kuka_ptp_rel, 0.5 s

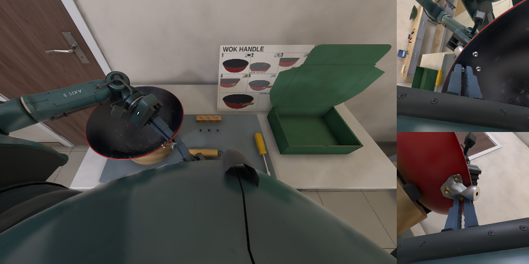R joints 9 11 -71 89 34 45 70, 325 135 967, 54 65 54, -26 -47 84, 7. L joints 48 65 -64 108 -50 73 -157, 331 163 984, -35 -78 -52, -12 59 -80, 8. Torso joints 448. Base. Head 12 55. Camera 100 15 1365, 56 12 -82, 21 -98 0

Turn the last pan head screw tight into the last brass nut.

R: PTP_REL {A1 2.45, A2 2.30, A3 -2.88, A4 2.92, A5 6.83, A6 -3.25, A7 14.91}
R: GRIP(0.0)
L: GRIP(0.2)
